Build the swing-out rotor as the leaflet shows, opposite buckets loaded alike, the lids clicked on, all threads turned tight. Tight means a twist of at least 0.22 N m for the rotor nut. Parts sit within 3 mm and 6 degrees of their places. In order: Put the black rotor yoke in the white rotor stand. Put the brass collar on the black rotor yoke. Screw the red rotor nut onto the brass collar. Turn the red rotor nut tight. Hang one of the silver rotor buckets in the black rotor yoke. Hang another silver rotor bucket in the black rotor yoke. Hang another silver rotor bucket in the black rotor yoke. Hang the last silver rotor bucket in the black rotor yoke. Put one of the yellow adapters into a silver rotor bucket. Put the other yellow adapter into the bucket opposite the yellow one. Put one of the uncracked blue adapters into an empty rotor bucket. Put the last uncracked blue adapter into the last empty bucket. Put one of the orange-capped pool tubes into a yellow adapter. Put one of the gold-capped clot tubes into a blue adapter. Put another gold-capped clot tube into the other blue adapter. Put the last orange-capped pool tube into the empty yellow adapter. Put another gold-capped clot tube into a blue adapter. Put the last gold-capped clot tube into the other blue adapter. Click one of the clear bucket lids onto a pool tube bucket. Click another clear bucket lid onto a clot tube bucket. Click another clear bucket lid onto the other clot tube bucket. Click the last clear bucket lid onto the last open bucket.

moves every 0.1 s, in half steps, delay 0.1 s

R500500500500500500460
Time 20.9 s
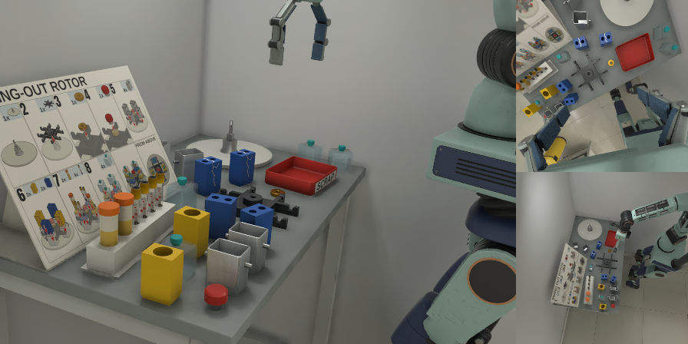C519 R524534527500600500561500580138e604433512

R496516498500498500500
R488540495500496500500
R479572491500492500500
R471602489500488500500
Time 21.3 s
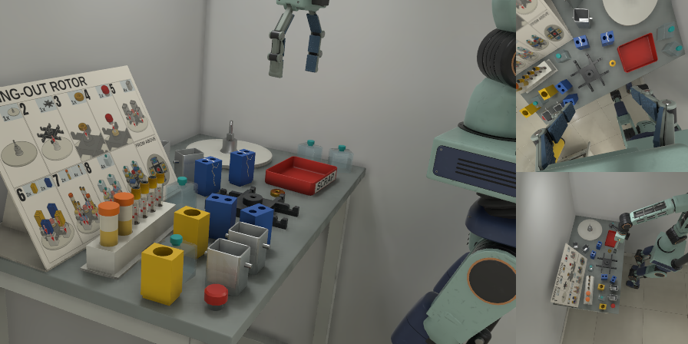C519 R522540526500600500559500581114e602433512

R468618489500484500500
R467620487501484502500
R467622487501484502500
R467624487501486502500
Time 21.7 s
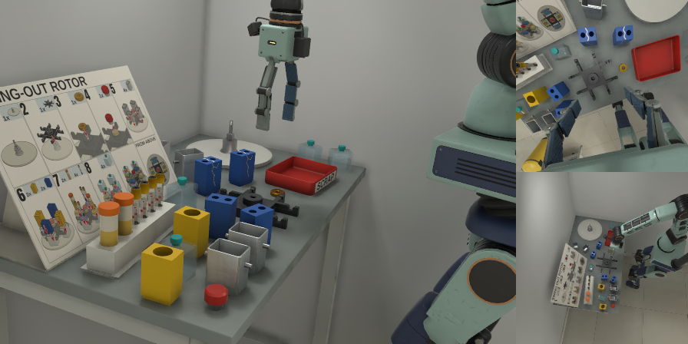C519 R515566523501600501549499587098e585440511

R470620488499488503500
R472612488499488503500
R479590491499490503500
R486562496499494503500
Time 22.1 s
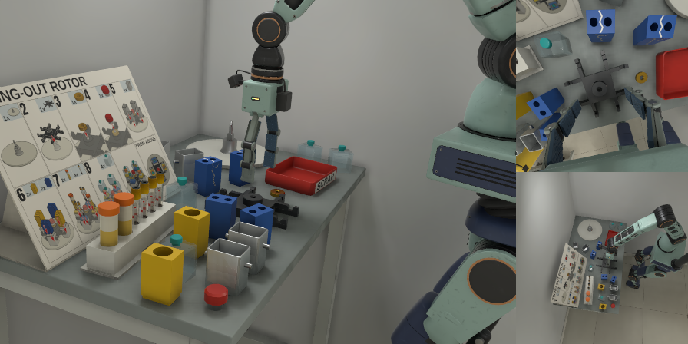C519 R509591521501600500541499591098e565452511

R495534499
hold
hold
R500498500500500500500
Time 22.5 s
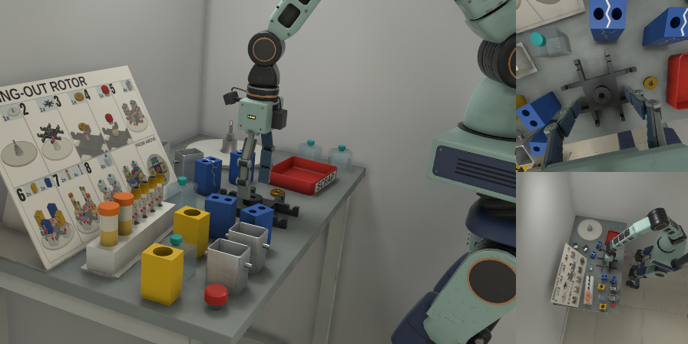C519 R508598520500600500539500592098e560457512

hold
R499504498
R499518498
R498532501
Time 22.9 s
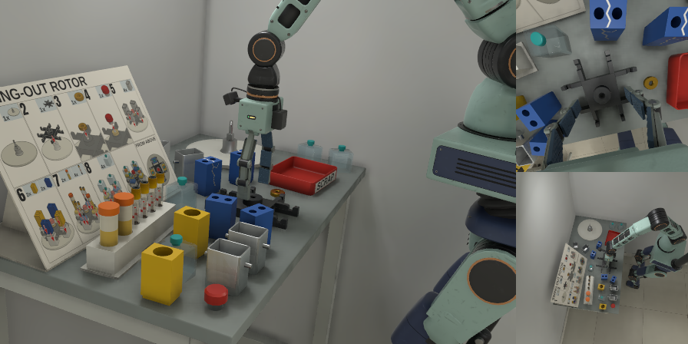C519 R508598520500600500539500592098e560457512

R498542501
R500540500
R502532499
R502520499500500500473
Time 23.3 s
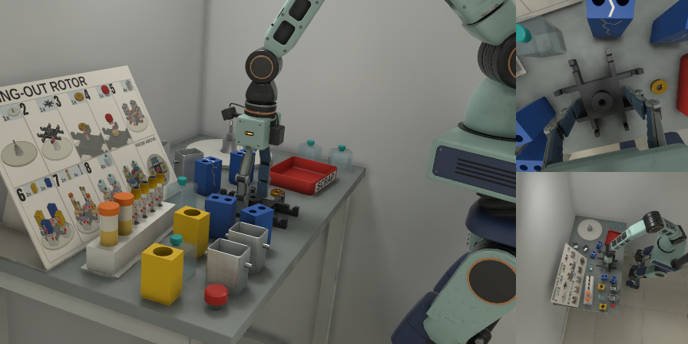C519 R507607520500600500539500592098e555463512

hold
R500502500
hold
hold
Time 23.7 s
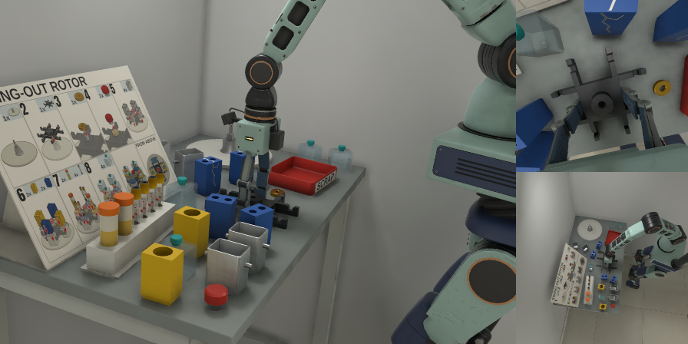C519 R507608520500600500539500592081e554464512

hold
R500494500
R501470502
R504440507
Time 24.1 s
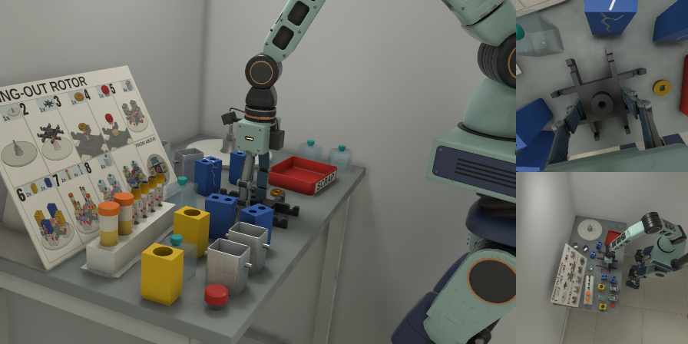C519 R508608520501600500539500592081e554464512

R516410528
R530394552
R541402578
R546426596e560456532
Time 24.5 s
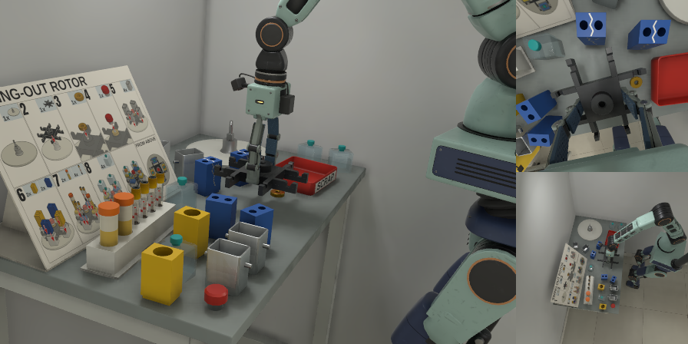C519 R512588528500600500539500592081e565452515

R544446611
R537458620
R524472625
R510482628
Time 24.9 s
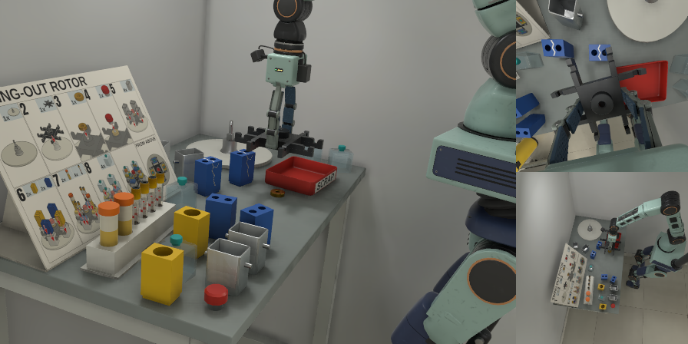C519 R521578553500600500539500592081e576445524

R495490630502502499500
R477494629
R457496622
R441496617
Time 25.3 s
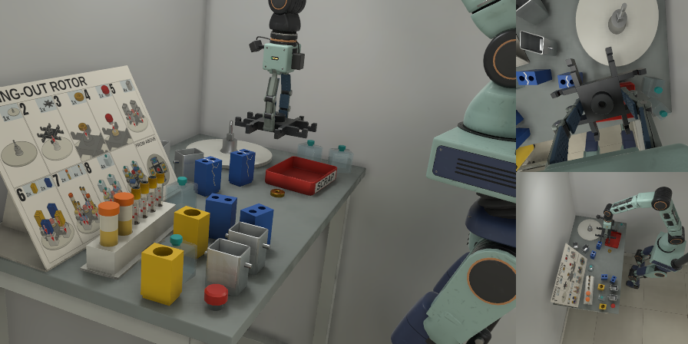C519 R518576581501600499540500592081e573451537

R429496608
R419498600502502503500
R412500588
R414504575
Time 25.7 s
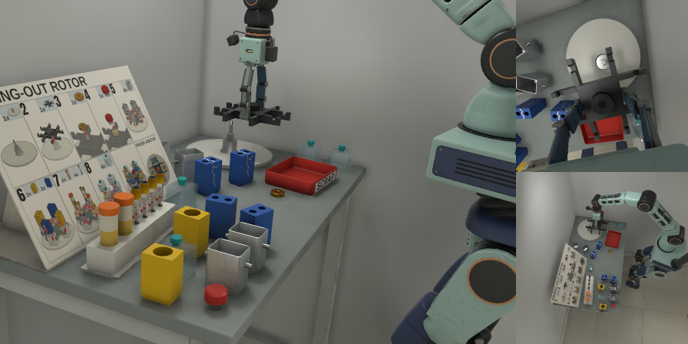C519 R502577605501600499541500591081e563467551

R439512549
R464516526
R484506509
hold
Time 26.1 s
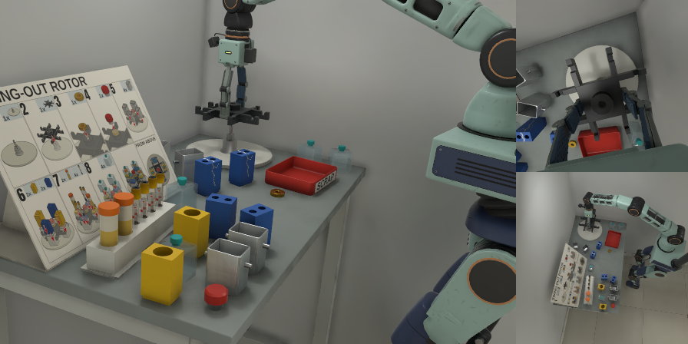C519 R491581614501600500541500591081e555486559

hold
hold
R499496498
hold
hold
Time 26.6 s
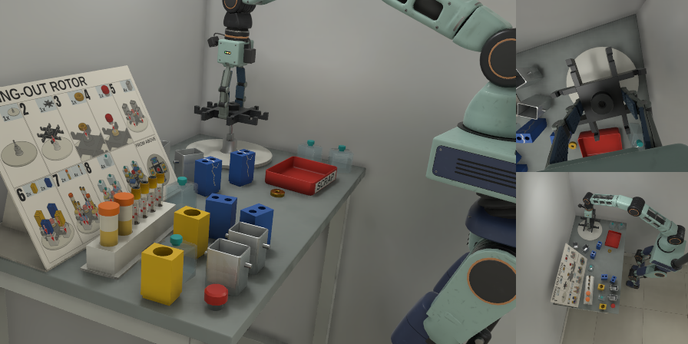C519 R491580614500600500541500591081e555486559

R499494498
hold
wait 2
R504504502
R506512503
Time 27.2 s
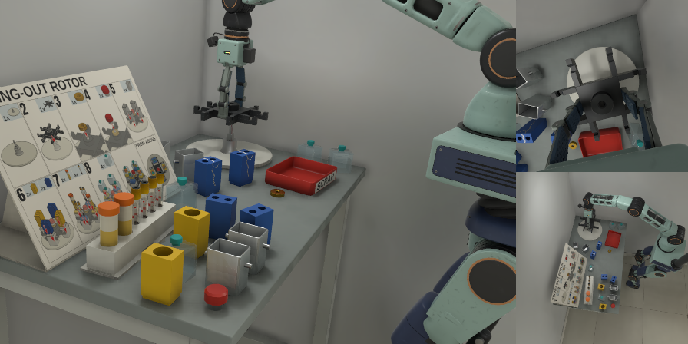C519 R491580614500600500541500591081e555486559

R504518502
R502520499
R499530498
R500540500
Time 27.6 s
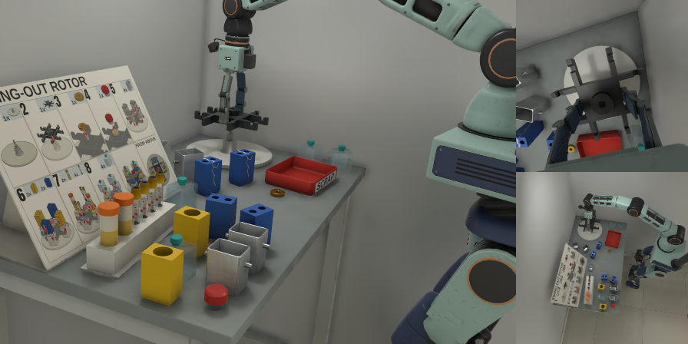C519 R491585615500600500541500591081e555488560

R502544499
R500536500
R502524499
R500512500
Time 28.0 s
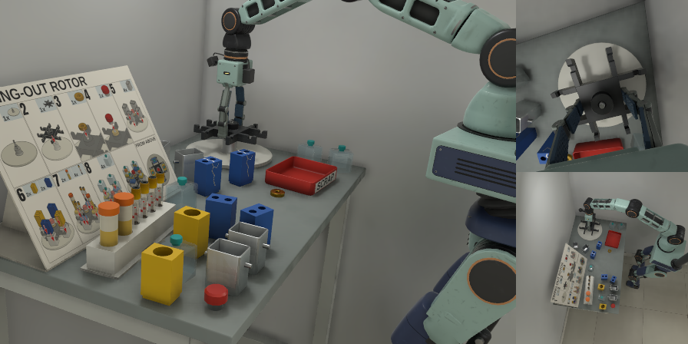C519 R491594614500600500541500591081e553493561

R500502500
hold
hold
R500500500500500500510
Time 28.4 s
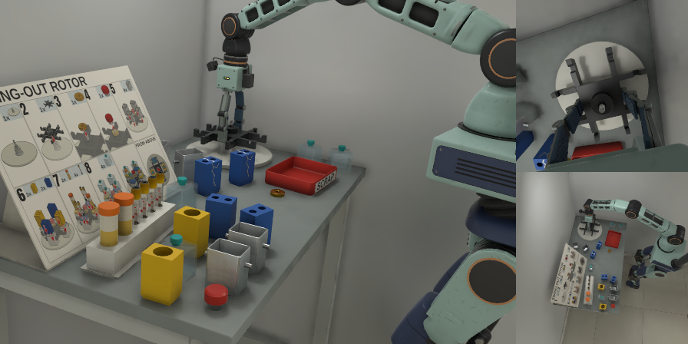C519 R491596614500600500541500591081e553494561

hold
hold
R502502499
R502496499
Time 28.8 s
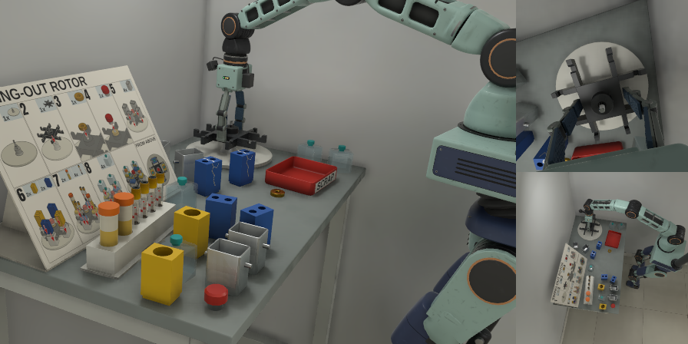C519 R491596614500600500541500591091e553494561

R502482499
R500466500
R500452500
R513452490500494500460
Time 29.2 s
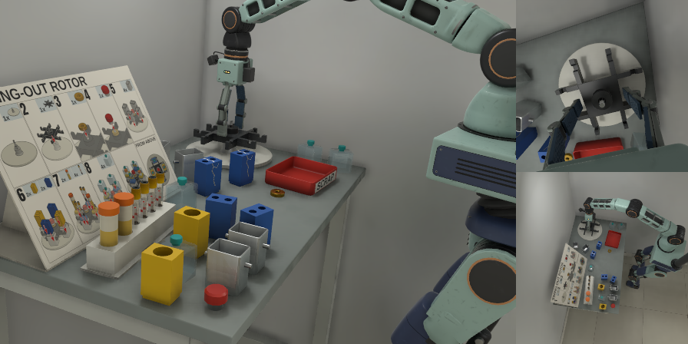C519 R491591614500600500541500591091e554492561

R537462472500484500460
R558478448500470500460
R576494424500458500466
R580504407499452498500e543410454
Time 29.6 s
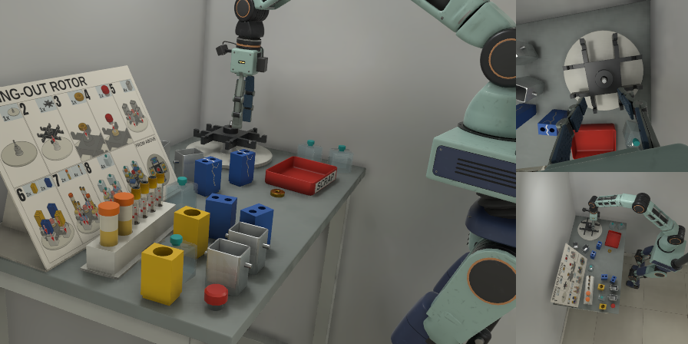C519 R501584606499600501525500597064e559476557

R577508398499450498500
R567510392499448498500
R557510386498448497500
R542510381498450497500
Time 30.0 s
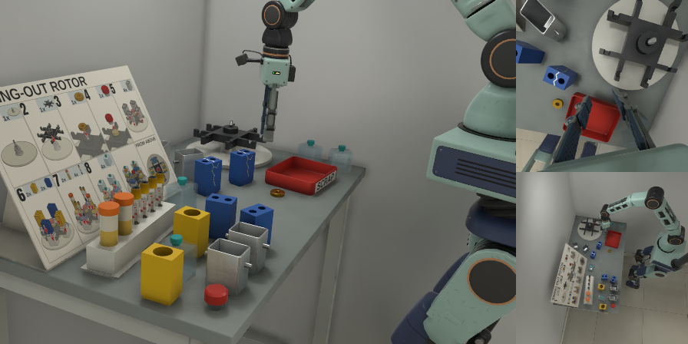C519 R516586584499600501486499599050e569458547

R532512375499450498500
R521520381499452498500
R510534390499458498500
R502542416499468498500
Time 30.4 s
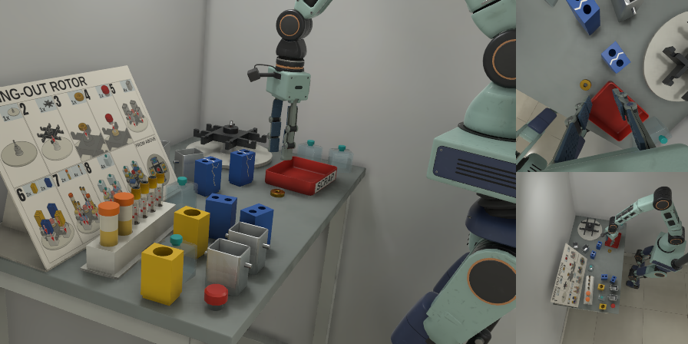C519 R522590557499600501451499587050e573451538

R501540453499482498500
R499528482
R500514496
hold
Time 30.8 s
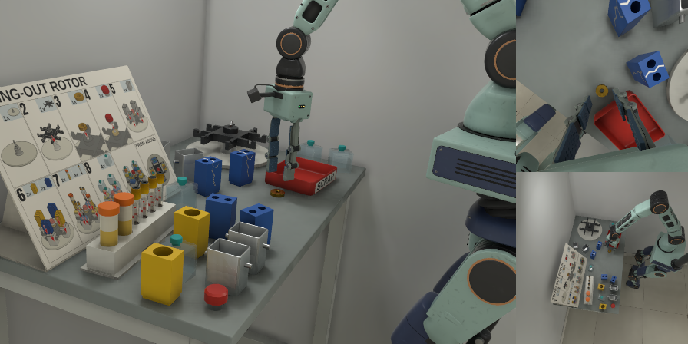C519 R522597548500600501441499580050e569453534

hold
hold
hold
R500500500500498500500
R501500502
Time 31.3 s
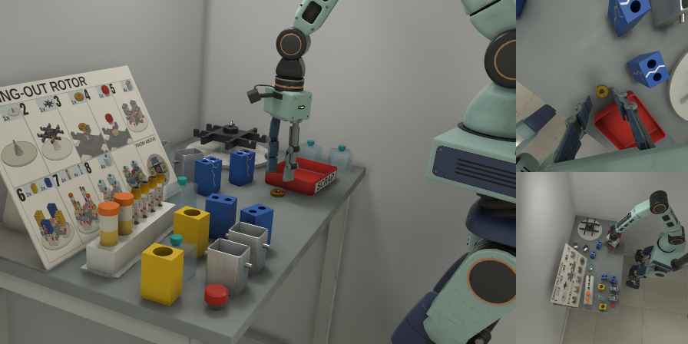C519 R522597548500600500441500581050e568453535

hold
hold
hold
R498516501
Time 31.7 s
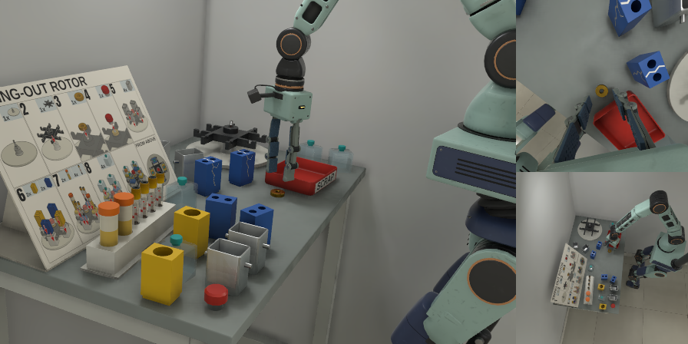C519 R523597548500600500440500580050e568453535

R497532499500502500500
R499542498
R500544500
R502534499
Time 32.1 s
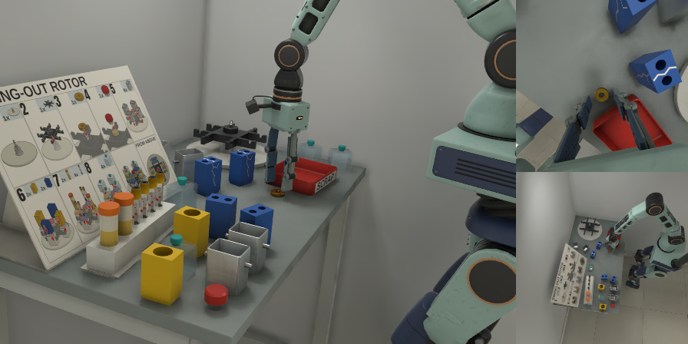C519 R522604548500600500441500581050e565457536

R500520500500500500478
R500508500
hold
hold
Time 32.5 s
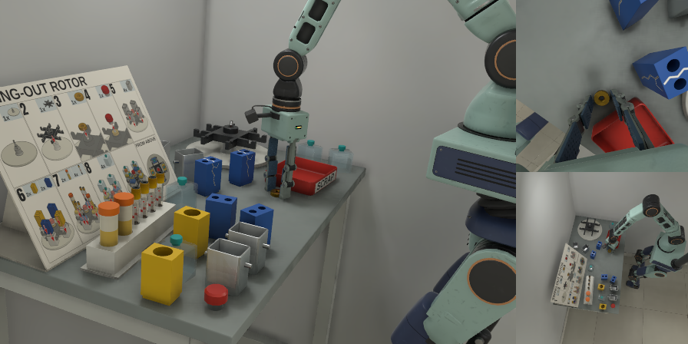C519 R522608548500600500441500581036e562461537

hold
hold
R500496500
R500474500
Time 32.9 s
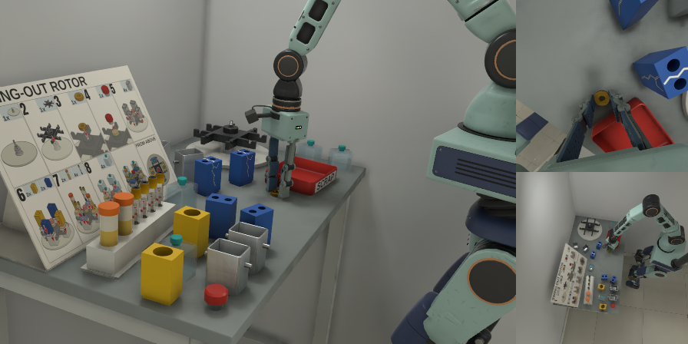C519 R522608548500600500441500581033e562461537

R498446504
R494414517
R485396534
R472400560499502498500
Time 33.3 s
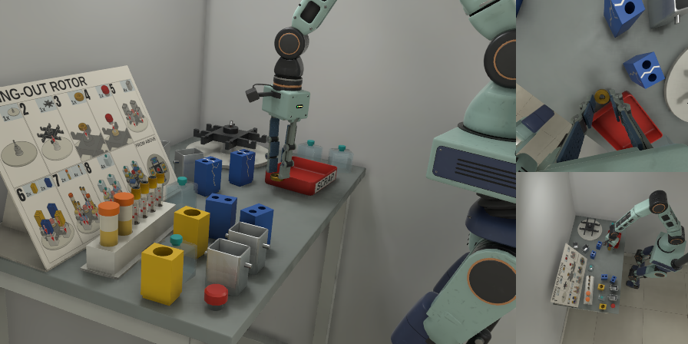C519 R521594551500600501441499581034e568454536

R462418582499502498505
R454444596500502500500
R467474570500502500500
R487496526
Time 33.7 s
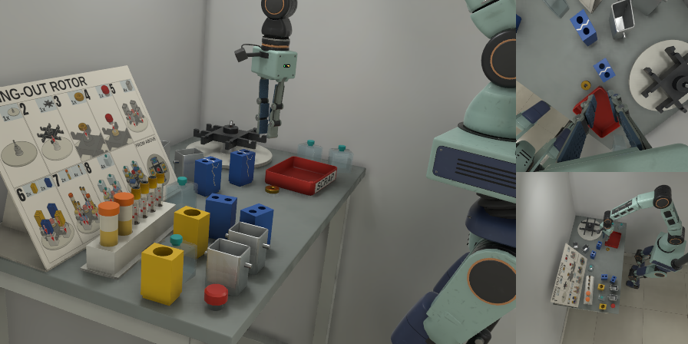C519 R513578568500600501442500582028e575451540

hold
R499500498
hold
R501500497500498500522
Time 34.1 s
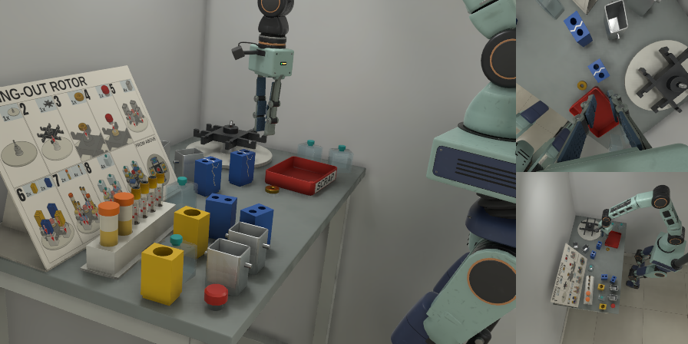C519 R512578570500600500442500582028e574452542

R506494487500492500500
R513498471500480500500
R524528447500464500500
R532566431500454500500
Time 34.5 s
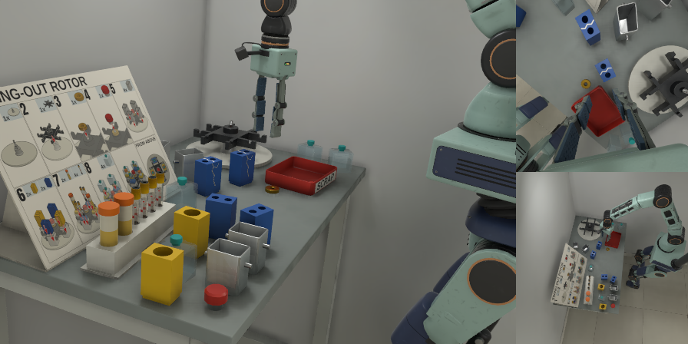C519 R514578565500600500434500575050e575451541

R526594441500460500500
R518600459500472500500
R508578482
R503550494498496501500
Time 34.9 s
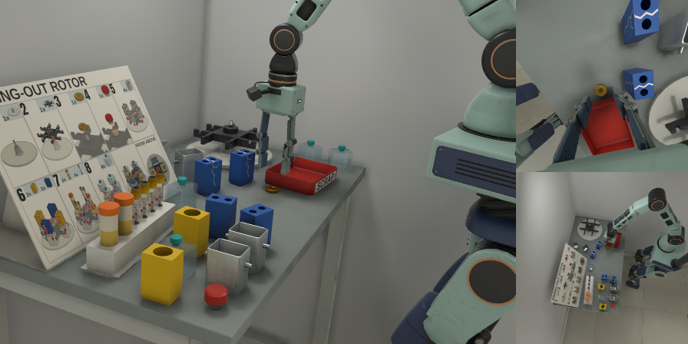C519 R519598554500600501416500555050e569455541

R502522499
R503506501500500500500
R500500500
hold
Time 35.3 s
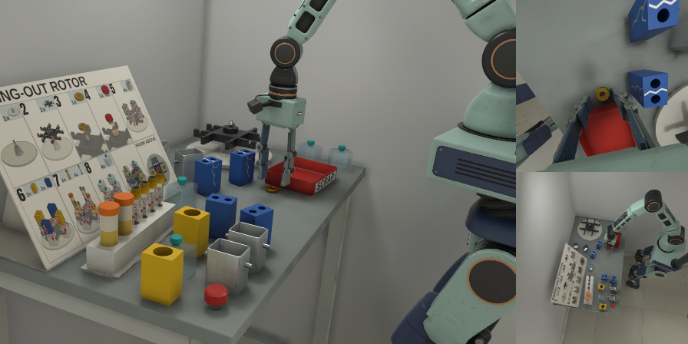C519 R520603553500600500416500554050e566459543

R498502501
R498514501
R498526501
R498528501
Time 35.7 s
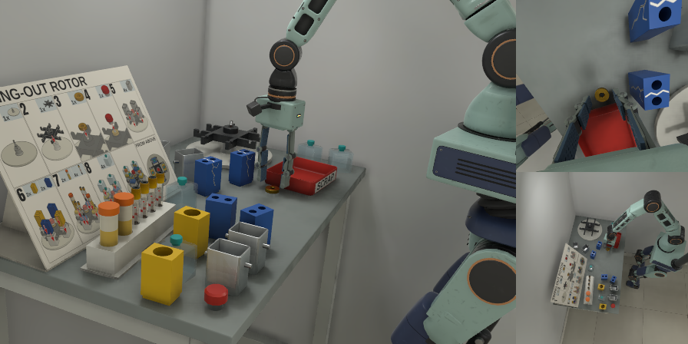C519 R519605553500600500416500554050e565460543

R500520500500500500478
R500510500
hold
hold
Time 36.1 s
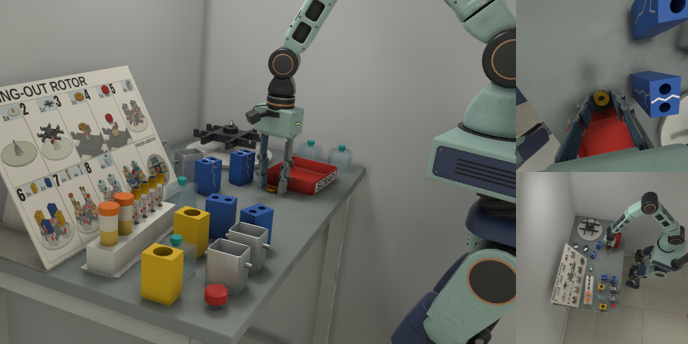C519 R519608553500600500416500554035e563463544

hold
hold
R500494500
R500472500
R499444503
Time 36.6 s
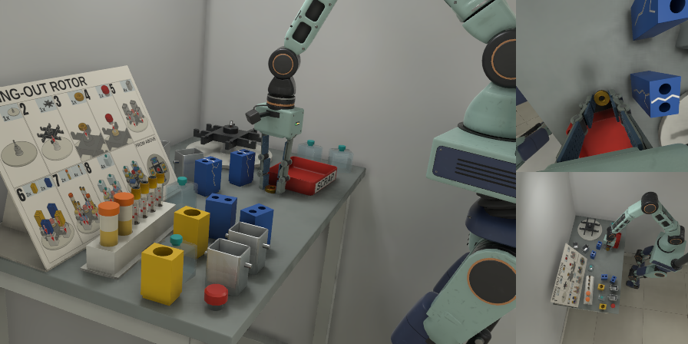C519 R519608553500600500416500554032e563462543

R495414512500502500500
R487394526500504500500
R477394548500506500500
R468408569499508498500
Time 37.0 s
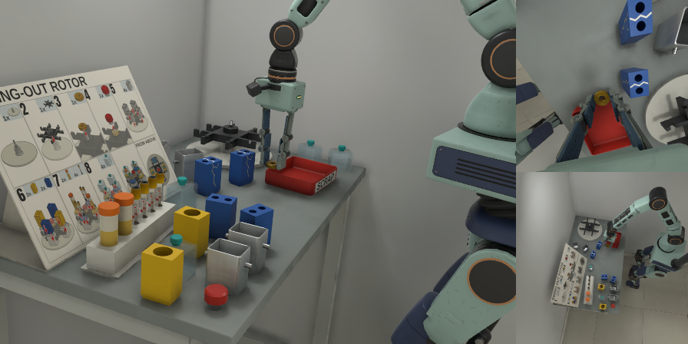C519 R518590556499600501417499556032e572453542

R458434591499510498500
R452460604500512500500
R449484611500512500500
R448498613500512500500
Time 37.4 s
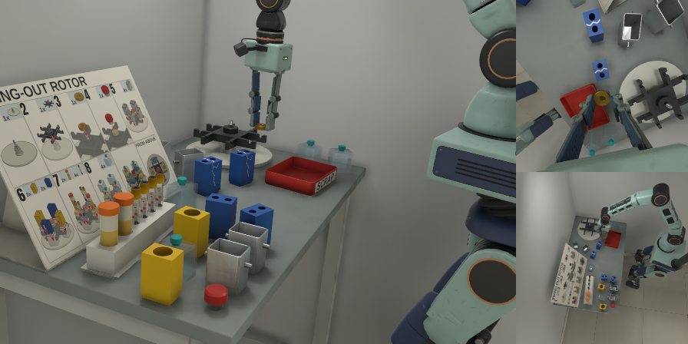C519 R509575575500600500421500562032e575454547

R448506613501512502500
R449508611502512503500
R450510605504512502500
R456516592503510501500
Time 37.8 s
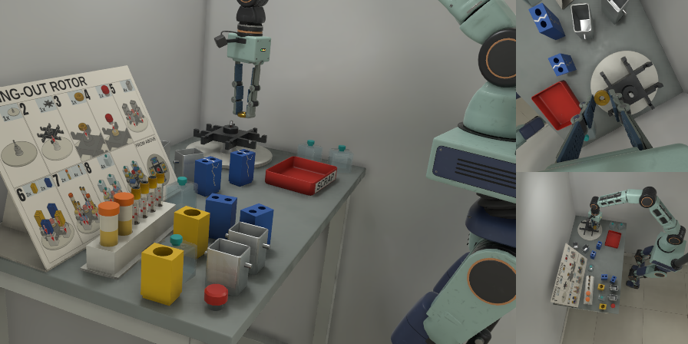C519 R498575600501600499427501569032e566470559

R470522564503506501500
R484524532501504502500
R493512511
hold
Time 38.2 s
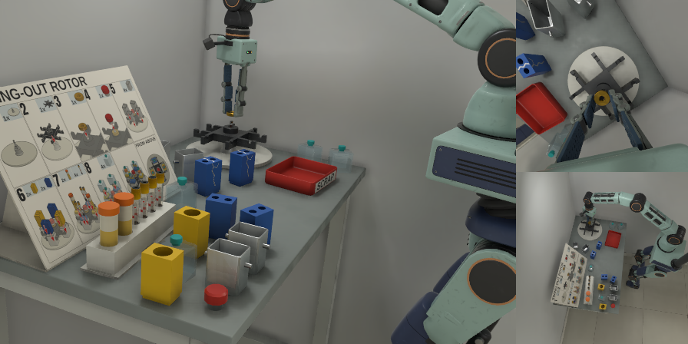C519 R492580614501600500431501573032e560486566

hold
hold
hold
R500508500
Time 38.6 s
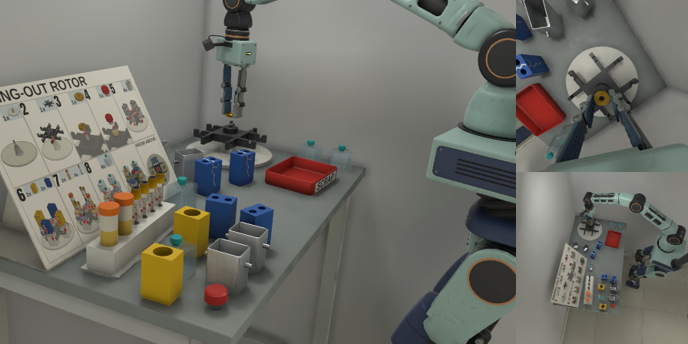C519 R491580614500600500431500573032e560487566

R499516498
R499524498
R498524501
R500524500
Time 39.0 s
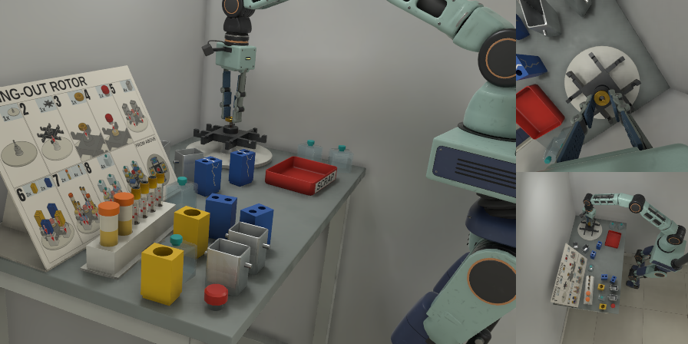C519 R491584614501600500431500573033e560488566

R500520500
R500512500
hold
hold
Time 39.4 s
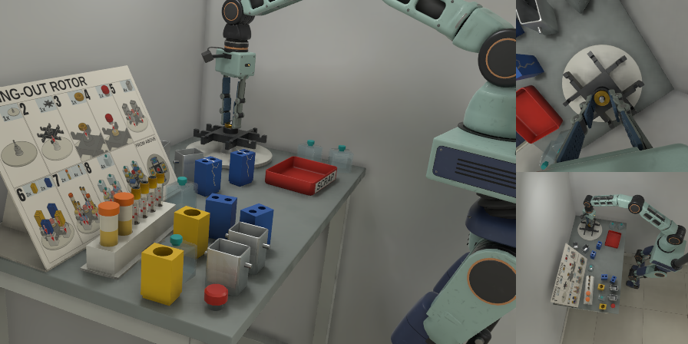C519 R491587614500600500431500573032e559490567

R500500500500500500510
hold
hold
R500500500
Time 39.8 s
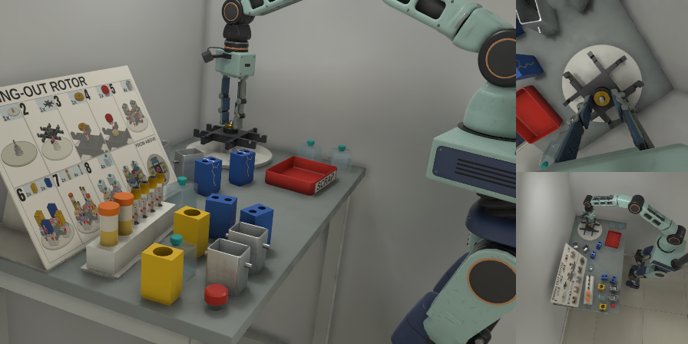C519 R491587614500600500431500573043e559490567

R500494500
R500482500
R500466484501498502504
R500452456
